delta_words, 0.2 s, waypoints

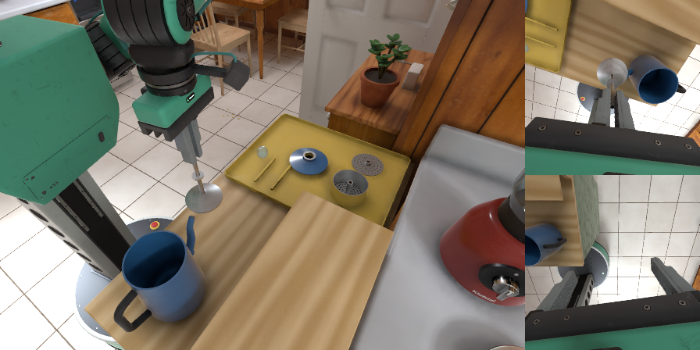R -320 254 -30, 0 100 0, -40 0 -92, 110. L -120 303 328, 0 100 0, -40 0 -92, 7. Base. Camera 1459, -1 74 67, 100 2 0

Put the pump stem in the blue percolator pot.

R right 0 L left 28 down 2 near 44 tipaway 0 close 7 B500500500
